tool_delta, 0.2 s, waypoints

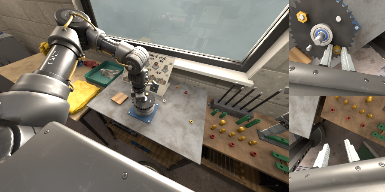R 477 356 136, 0 100 0, 98 0 18, 39. L -27 475 356, 0 100 0, 12 0 -99, 22. Base. Head 22 49. Camera 607, 0 75 66, 100 0 0

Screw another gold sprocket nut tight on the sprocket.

R500500500 L500500500500500480478 B500500500
